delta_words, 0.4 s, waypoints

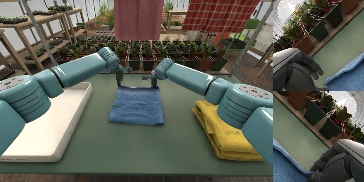R 104 425 559, -1 99 11, 0 -11 99, 0, tips 15 36 125, 21 50 125, 4 48 124. L -95 385 539, 0 100 5, 0 5 -100, 30, tips 15 -24 124, 21 -69 125, 4 -70 125. Base. Head 0 40. Camera 451, 0 64 77, 100 0 0

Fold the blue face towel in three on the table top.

R down 1t504534483i497477488m501492495 L down 7 away 14 tipaway 0 open 1t500500500i500500500m500500500 B500500500
